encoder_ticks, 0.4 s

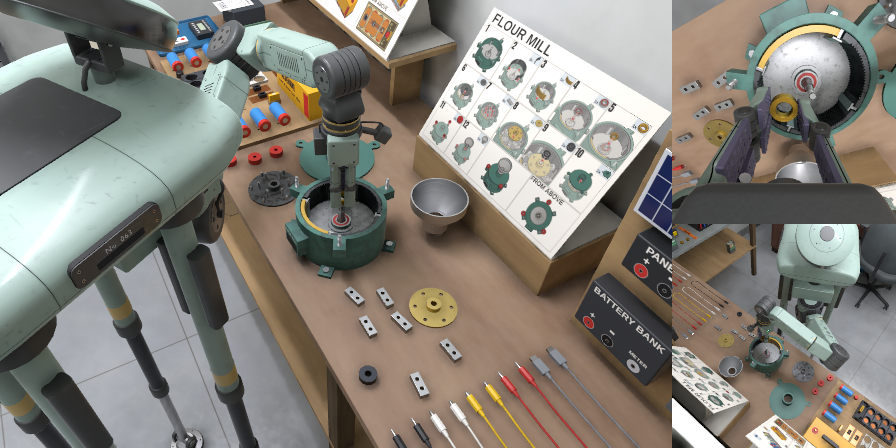R joints -26 107 53 130 52 104 -63, 420 -201 963, 0 -1 -100, 79 61 -1, 27. Torso joints 552. Base. Camera -224 -598 1651, 59 38 -71, 53 -85 0
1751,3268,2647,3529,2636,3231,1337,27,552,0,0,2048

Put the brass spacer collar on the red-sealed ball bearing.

1663,3276,2695,3545,2667,3192,1384,0,552,0,0,2048
